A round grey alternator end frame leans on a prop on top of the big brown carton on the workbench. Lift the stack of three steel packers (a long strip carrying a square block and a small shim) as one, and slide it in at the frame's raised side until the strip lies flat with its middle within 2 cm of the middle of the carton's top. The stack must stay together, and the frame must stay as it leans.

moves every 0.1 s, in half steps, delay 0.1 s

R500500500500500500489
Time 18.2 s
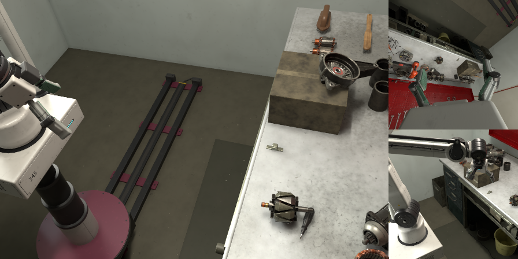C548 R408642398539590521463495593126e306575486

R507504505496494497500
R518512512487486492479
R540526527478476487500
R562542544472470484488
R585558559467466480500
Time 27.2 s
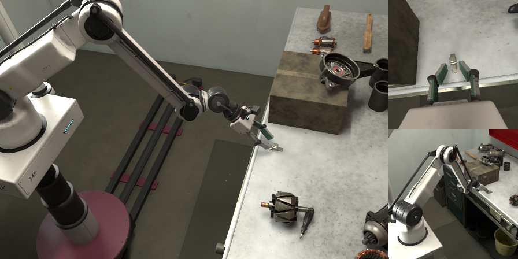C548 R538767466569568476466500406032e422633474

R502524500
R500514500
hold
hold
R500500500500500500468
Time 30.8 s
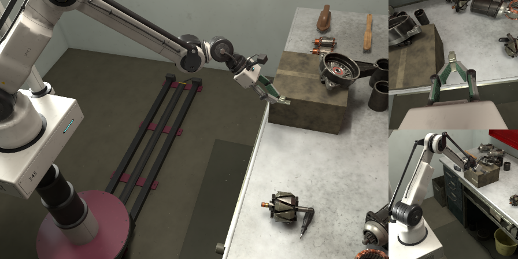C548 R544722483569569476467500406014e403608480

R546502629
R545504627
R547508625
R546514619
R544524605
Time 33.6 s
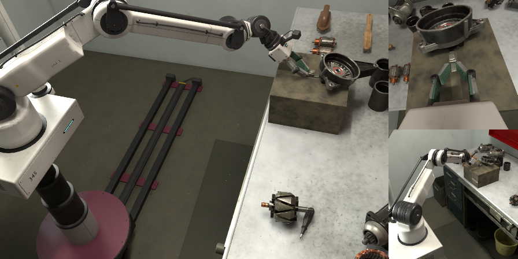C548 R576732519569568476468500405014e422644497

R500506500
hold
R500500500
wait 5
R500500500500500500516
R498500500500500502500
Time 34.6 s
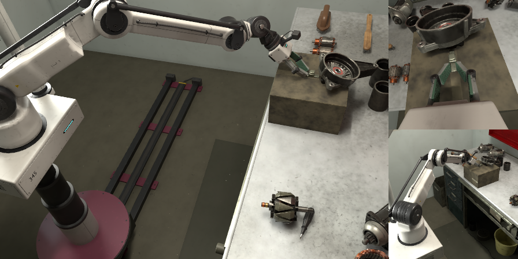C548 R576732519569568476468500405014e422644497

R494496503
R487492506
R471482510
R458472516500500500512
R442456520
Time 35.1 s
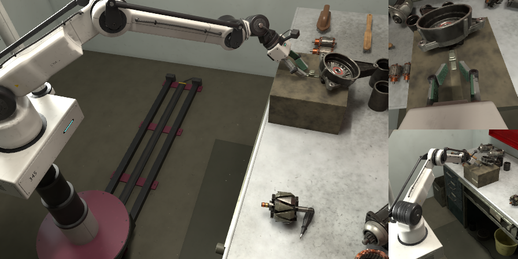C548 R574731519569569476468500405031e421642497

R431444525500500500516
R423432527
R419426527500502500515
R427430524
R436438523500500500516
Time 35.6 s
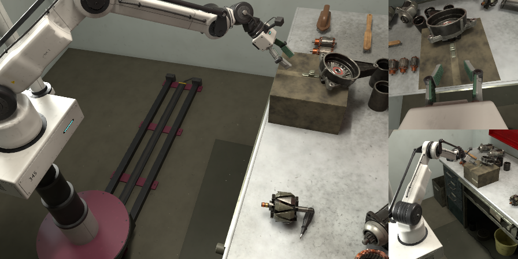C548 R559718525569569477468500405064e408621498

R456454516
R469468510
hold
R492494503
hold
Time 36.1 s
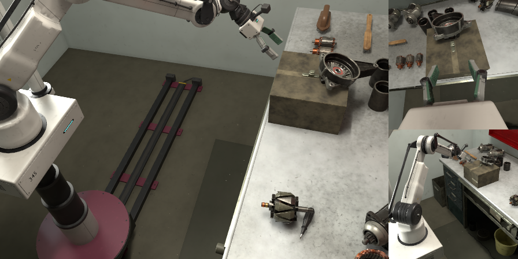C548 R551710528569569477468500405075e403614498

hold
hold
hold
hold
hold
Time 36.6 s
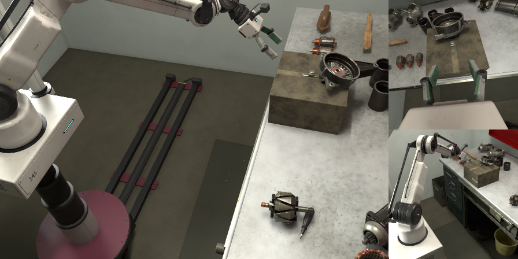C548 R550710528569569477468500405075e403614498

hold
hold
hold
hold
hold
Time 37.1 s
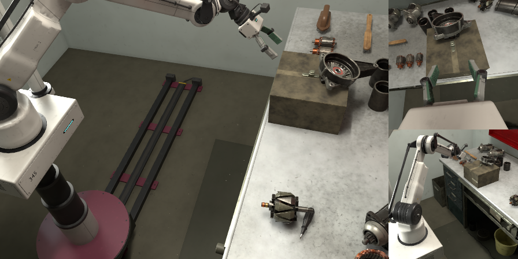C548 R550710528569569477468500405075e403614498

done
